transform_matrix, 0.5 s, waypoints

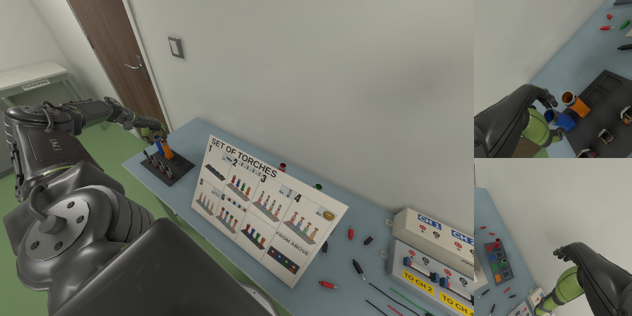R 489 -129 531, -1 -1 -100, 86 50 -1, 96, tips 15 -12 123, 21 106 124, 4 106 125, -13 107 122, -28 104 102. L 336 712 93, -1 1 -100, -98 20 1, 42, tips 15 -19 124, 24 -75 125, 6 -75 125, -10 -40 66, -21 -39 60. Base. Head 38 47. Camera 86 52 620, 54 42 -73, 62 -79 0
right matrix: -0.502 0.865 -0.006 0.489 0.865 0.502 -0.011 -0.129 -0.006 -0.011 -1.000 0.531; gripper: 0.096; thumb: 0.015 -0.012 0.123; index: 0.021 0.106 0.124; middle: 0.004 0.106 0.125; ring: -0.013 0.107 0.122; little: -0.028 0.104 0.102
left matrix: -0.197 -0.980 -0.008 0.336 -0.980 0.197 0.005 0.712 -0.004 0.008 -1.000 0.093; gripper: 0.042; thumb: 0.015 -0.019 0.124; index: 0.024 -0.075 0.125; middle: 0.006 -0.075 0.125; ring: -0.010 -0.040 0.066; little: -0.021 -0.039 0.060
base: 0.000 0.000 0.000
head: 0.662 0.819

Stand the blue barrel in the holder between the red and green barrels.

right matrix: -0.502 0.865 -0.006 0.489 0.865 0.502 -0.010 -0.129 -0.005 -0.011 -1.000 0.532
left matrix: -0.197 -0.980 -0.007 0.336 -0.980 0.197 0.005 0.712 -0.004 0.008 -1.000 0.093; gripper: 0.026; thumb: 0.015 -0.025 0.124; index: 0.024 -0.069 0.126; middle: 0.006 -0.069 0.125
